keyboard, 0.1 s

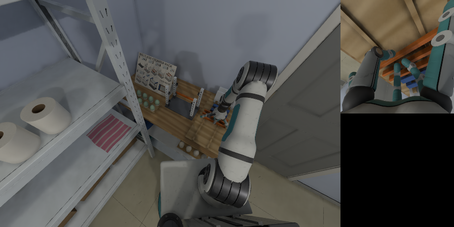R 365 894 545, 0 100 0, 54 0 84, 24, tips 0 -20 146, 112 -37 130, 11 16 147, -12 16 147, -112 -36 129. Base. Camera 952, 0 82 57, 100 0 0

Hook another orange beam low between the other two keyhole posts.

> f6 x1
